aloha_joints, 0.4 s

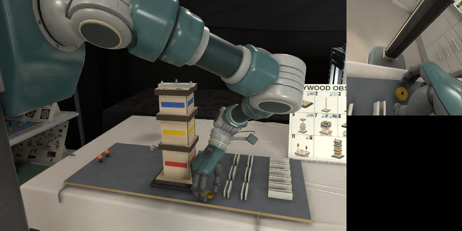R joints 50 50 -84 78 101 -82 -129, 392 -243 31, 0 0 -100, -87 50 0, 39, tips 15 20 124, 23 74 125, 6 74 125, -10 40 66, -21 39 59. Torso joints 756. Base. Camera -336 -407 498, 90 33 -29, 33 -94 -5
[0.877, 0.864, -1.463, 1.354, 1.763, -1.432, -2.245, 0.40, 0.015, 0.020, 0.124, 0.023, 0.074, 0.125, 0.006, 0.074, 0.125, -0.010, 0.040, 0.066, -0.021, 0.039, 0.059, 0.756, 0.000, 0.000, 0.000]

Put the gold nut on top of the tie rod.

[0.878, 0.865, -1.462, 1.355, 1.763, -1.432, -2.244, 0.25, 0.015, 0.028, 0.124, 0.023, 0.065, 0.125, 0.006, 0.067, 0.125, -0.010, 0.041, 0.066, -0.021, 0.039, 0.059, 0.756, 0.000, 0.000, 0.000]
